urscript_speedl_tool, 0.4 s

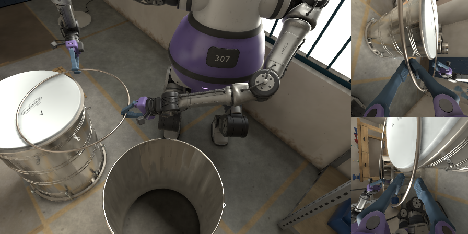R -420 725 817, 19 50 -84, -10 87 49, 24. L -158 725 569, -86 50 14, -49 -87 8, 0. Camera 1305, 5 79 61, 100 -6 0

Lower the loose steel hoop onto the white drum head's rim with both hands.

speedl(in_tool([-0.082, 0.003, 0.019, 0.00, 0.32, 0.19]), a=5) # right
rq_move(193) # right
speedl(in_tool([0.000, 0.000, 0.000, 0.00, 0.00, 0.00]), a=5) # left
rq_move(255) # left
